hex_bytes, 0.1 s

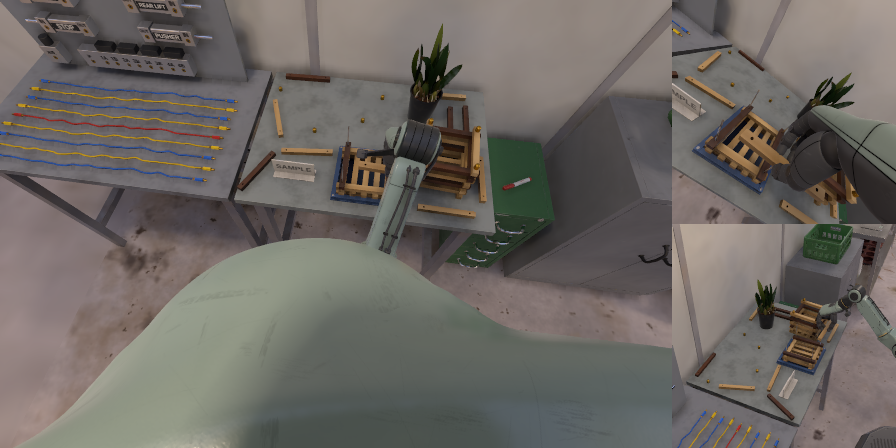R 143 677 499, 0 100 -3, 13 3 99, 12, tips 21 43 148, 29 75 148, 4 73 145, -14 48 79. Base. Camera 878, 0 90 44, 100 0 0

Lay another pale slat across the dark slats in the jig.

8CB84580480D806803FFF800800800800800800800800800800800800800800800
